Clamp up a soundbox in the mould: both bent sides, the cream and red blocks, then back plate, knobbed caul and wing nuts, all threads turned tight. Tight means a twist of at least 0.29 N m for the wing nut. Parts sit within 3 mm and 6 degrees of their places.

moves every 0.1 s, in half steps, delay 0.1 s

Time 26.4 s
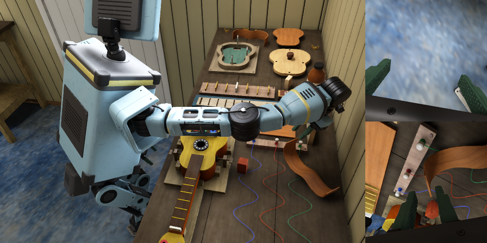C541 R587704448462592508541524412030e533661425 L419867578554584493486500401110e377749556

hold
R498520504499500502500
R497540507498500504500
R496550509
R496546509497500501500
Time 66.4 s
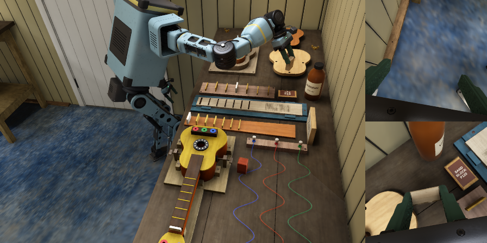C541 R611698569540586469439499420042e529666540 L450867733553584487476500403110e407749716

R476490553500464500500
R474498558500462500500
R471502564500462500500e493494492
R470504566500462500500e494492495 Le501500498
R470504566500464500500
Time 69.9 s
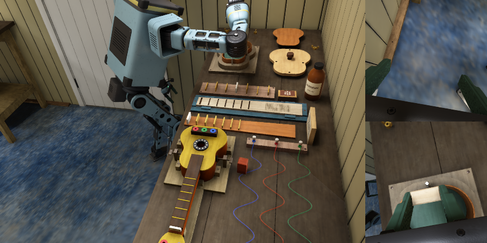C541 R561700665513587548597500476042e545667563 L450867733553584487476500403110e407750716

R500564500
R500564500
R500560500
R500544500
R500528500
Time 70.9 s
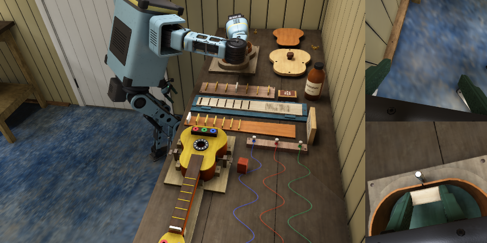C541 R561721665513586549597499476042e544675561 L450867733553584487476500403110e407749716

R500502500500500500512
hold
hold
hold
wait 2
R500458500
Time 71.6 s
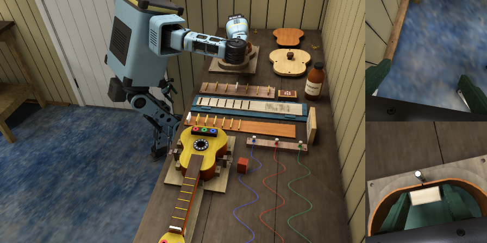C541 R561722665513586549597500476054e544675561 L450867734553584487476500403110e407749716

R499418497
R497402483500502500500
R495414463499506502500
R494440431499514502500
R490468405498522499500
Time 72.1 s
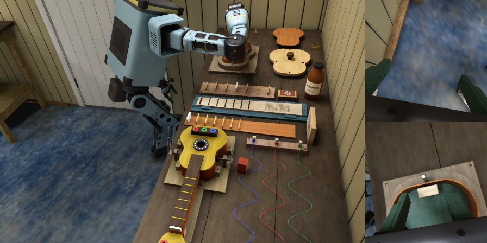C541 R560704661513586548596500474054e543669559 L450867734553584487476500403110e407749716

R489490394498524499500
R490498392500524500500
R490502392500524500500
R489502389499524502500
R489502389499524502500
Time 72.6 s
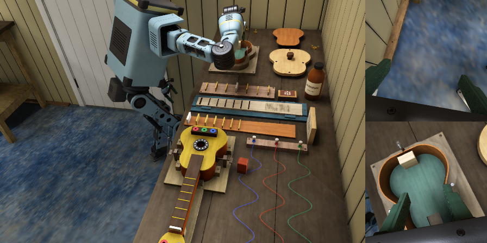C541 R558699634524586544589499454054e525666536 L450867733553584487476500403110e407749716

R490502392500524500500
R490502392500524500500e388494442
R488502391499522502500e387500453
R488500391499522502500e389500465
R489500389498524499500e385500472
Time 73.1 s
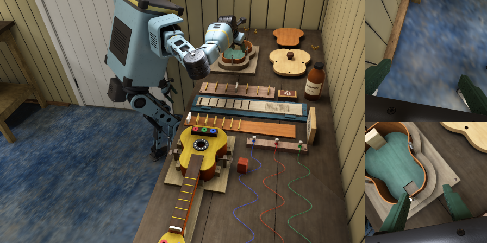C541 R555700604532587538576500435054e496663519 L450867733553584487476500403110e407750716

R490502390498524499500
R490502392500524500500
R489502389499524502500
R489500389499524502500e413506502
R489500389500524500500e424512507
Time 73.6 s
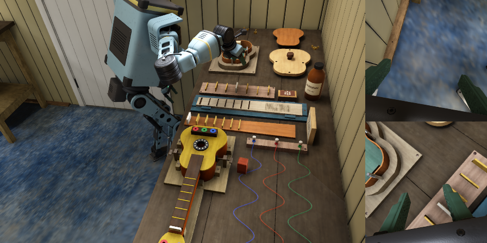C541 R552700574540587529560499420054e467663514 L450867733553584487476500403110e407749716

R490502392498522499500e432508509
R490502390498524499500e445508510
R489502389500524500500
R489500388500524500500
R489502389497524501500
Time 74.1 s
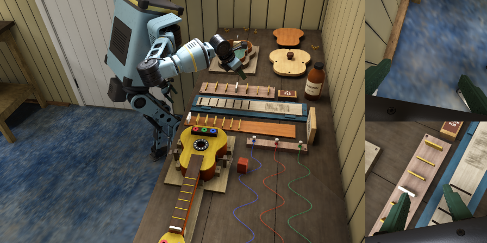C541 R549700544546587520541499409054e449666517 L450867734553584487476500403110e407749716

R489502389497524501500e477504507
R489500389500524500503e482508505
R489500389500524500500e492504503
R489502389498524499500
R489502389498524499500
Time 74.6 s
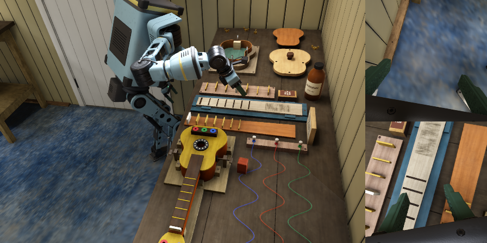C541 R546700514548587509520499402057e443666518 L450867734553584487476500403110e407749716

R488500387500524500500
R487500389499524502500e516500494
R489500389497524501500 Le501498503
R489500389498524499500
R487500389498524499500
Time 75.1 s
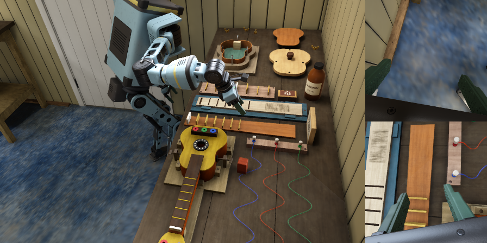C541 R542700484549587498498498400057e446666518 L450867734553584487476501403110e407749717

R487500389498524499500
R489500389498524499500
R490502390500524500500
R491504395500524500500
R490522405497522501500
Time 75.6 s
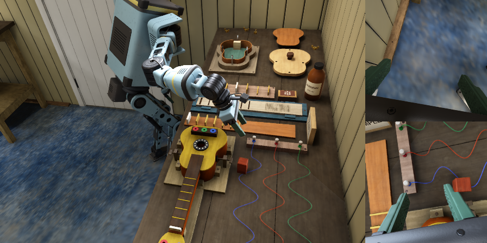C541 R538700454547587487476499403057e458664515 L450867733553584487476500403110e407749716

R493542418497518501496
R497564444498512499500
R501580474
R501558492
R501522498
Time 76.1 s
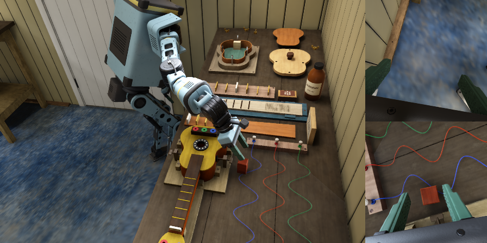C541 R536714436545587480464498407053e473668514 L450867733552584487476500403110e407749716

R502502501
hold
hold
hold
R502522501500498500500
R502544501
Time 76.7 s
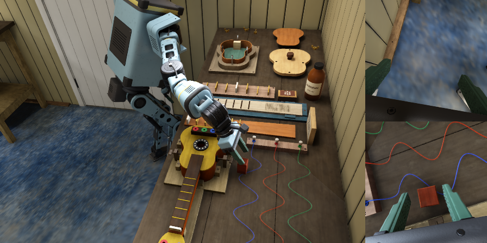C541 R536716436545587480464498407053e474670514 L450867733553584487476500403110e407749716

R503546499
R501532498
R500516500
hold
hold
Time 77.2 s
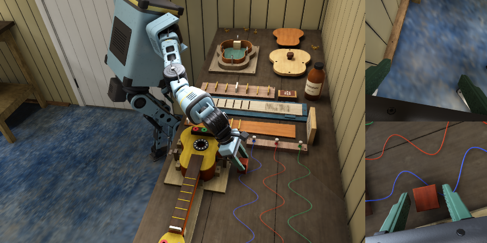C541 R536725436546587480464498407053e476674515 L450867733552584487476500403110e407749716

R500500500500500500460
R500500500500500500460
R500500500500500500460
R500500500500500500461
hold
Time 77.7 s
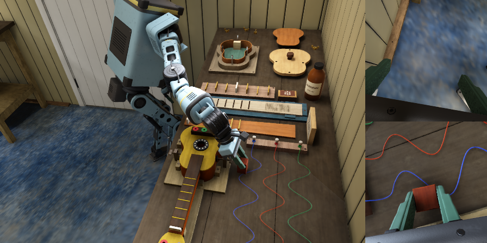C541 R536725436546587480464498407033e476674515 L450867733553584487476500403110e407749716

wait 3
R500458500e496486498
R498416499
R497398501
R500400504
R503406517500496500500
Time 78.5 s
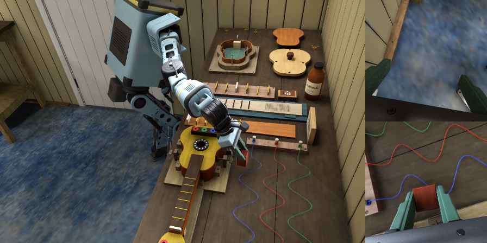C541 R536711436545587480464498407033e475668514 L450867733553584487476500403110e406750716

R503416537500492500500
R506444564500484500500
R506472588500476500500e421502504
R508490603500470500500e425516506
R510500608503470499500
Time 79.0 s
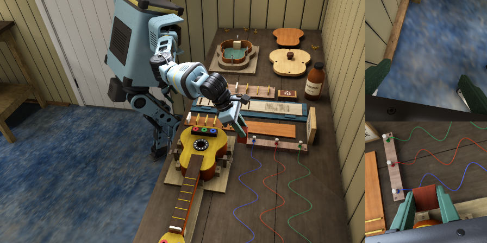C541 R537693449547587485475497403033e462660515 L450868733553584487476500403110e406750716

R510504608503472499500
R509504607502472501500
R508504609502472501500
R510506610503472499500e468516507
R510506608503470499500e478518505
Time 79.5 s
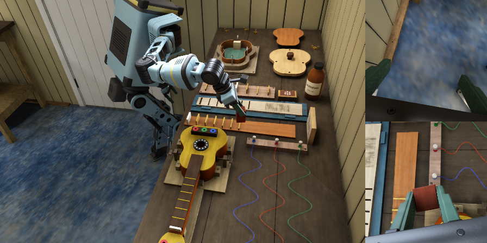C541 R540693477549587498500497400033e448662517 L450867733552584487476500403110e407749716

R509504607502470501500e482514505
R509504607502472501500e487510505
R509504607502472501500e492510503 Le497502497
R509502607503472499500
R509502607501472498500
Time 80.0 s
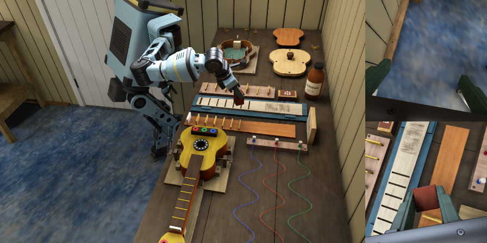C541 R542695506548587511526498404033e443666519 L450868733552584487476500403110e406750716

R509504607500472500500
R508502604502472501500e513506495
R508502604502472501500e523508493
R508502604500472500500e526504492
R507502606500472500500e533500491
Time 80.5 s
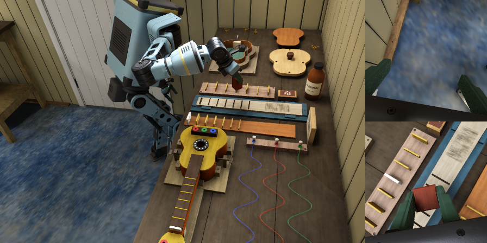C541 R544695535543587523550499413033e445667518 L450867733552584487476500403110e407749716

R507502606502474501500e542500490
R507502606503472499500
R508504604501472498500
R506502604500474500500
R506502604500472500500e573496494
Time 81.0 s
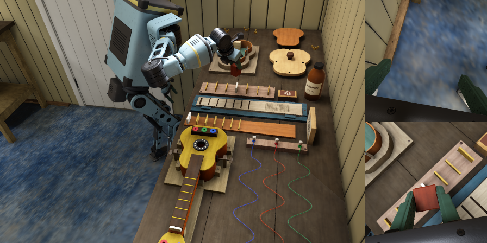C541 R546696563536587534570498429033e457666515 L450867734553584487476500403110e407749716

R508502604502472501500e583500496
R508502603502474501500e590500499
R506502604500472500500
R506502604501472498500
R505504605500472500500
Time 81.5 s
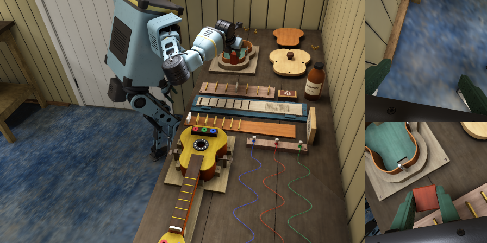C541 R548697591526587542586499449033e480664515 L450867733553584487476500403110e407749717

R506502604500474500500
R507502602502474501500
R506502597503474499500
R504500563501482498500
R500498524
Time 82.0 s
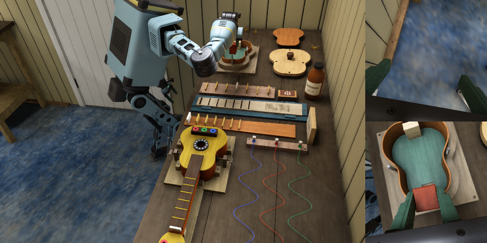C541 R549698619514587548596499472033e509664524 L450867733552584487476500403110e407749717

hold
R499500497
hold
hold
R501500498
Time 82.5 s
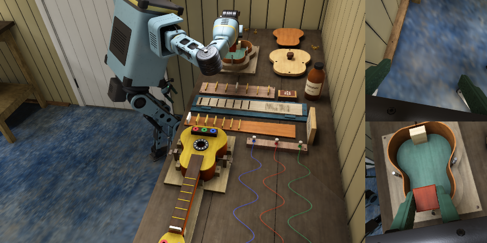C541 R549698623513587548597499475033e512664526 L450867733553584487476500403110e407749717

R501500498
R503500499
hold
hold
hold
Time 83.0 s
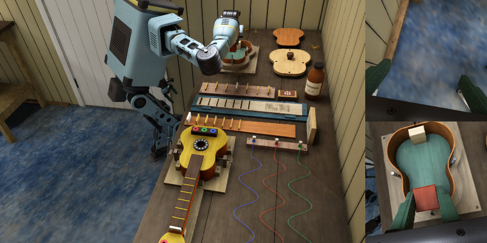C541 R550698622513587548597499475033e512664526 L450867733553584487476500403110e407749717

R498524499
R498550499502500501500
R498562499
R498564499
R498564499
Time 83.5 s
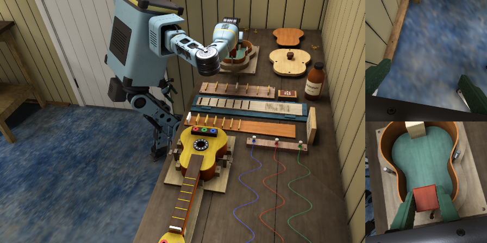C541 R550708622513586549597500475033e510664525 L450867733553584487476500403110e407749717

R500558500
R500542500
R500526500
R500518500
R500516500
